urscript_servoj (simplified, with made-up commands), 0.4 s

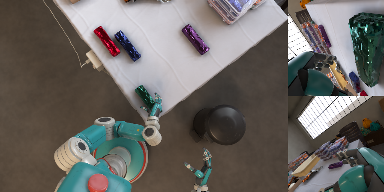R joints 23 63 -15 125 -74 19 -125, 355 -98 246, 4 100 0, 100 -4 2, 63, tips 10 -8 81, 14 69 82, 3 70 83, -8 70 80, -19 69 68. L joints 28 9 -39 109 -43 -108 -4, 357 147 66, -3 82 -57, -100 1 7, 63, tips 10 8 81, 14 -69 82, 3 -70 83, -8 -70 80, -19 -69 68. Torso joints 278. Camera 295 92 1003, 6 9 -99, 80 -60 -1
right: servoj([0.4050, 1.1022, -0.2700, 2.1850, -1.2979, 0.3276, -2.1853])
right: rq_move(0)
right: set_thumb([0.010, -0.008, 0.081])
right: set_index([0.014, 0.069, 0.082])
right: set_middle([0.003, 0.070, 0.083])
right: set_ring([-0.008, 0.070, 0.080])
right: set_little([-0.019, 0.069, 0.068])
left: servoj([0.4931, 0.1531, -0.6862, 1.9102, -0.7480, -1.8879, -0.0742])
left: rq_move(0)
left: set_thumb([0.010, 0.008, 0.081])
left: set_index([0.014, -0.069, 0.082])
left: set_middle([0.003, -0.070, 0.083])
left: set_ring([-0.008, -0.070, 0.080])
left: set_little([-0.019, -0.069, 0.068])
set_torso([0.278])

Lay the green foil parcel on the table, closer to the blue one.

left: servoj([0.4875, 0.1485, -0.6905, 1.9018, -0.7268, -1.8852, -0.0166])
